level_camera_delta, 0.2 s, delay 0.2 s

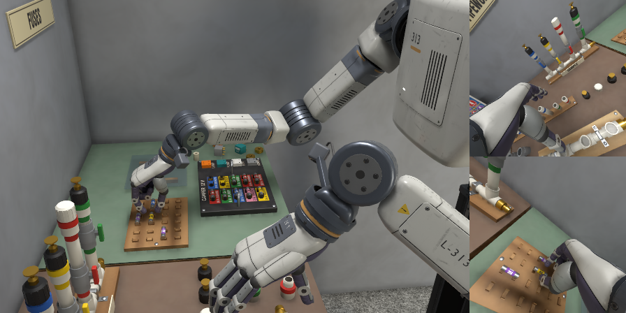R -204 583 863, 0 100 0, -99 0 -10, 8, tips 15 30 124, 15 64 125, 7 44 74, -9 40 66, -22 39 59. L 38 426 416, 0 100 -1, 99 0 12, 96, tips 15 12 123, 21 -106 124, 4 -106 125, -13 -107 122, -28 -104 102. Base. Camera 629, 0 46 89, 100 0 0

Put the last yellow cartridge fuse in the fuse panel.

R500519499500500500499t500500500i501500500m500500500r500500500l500500500 L500500500 B500500500
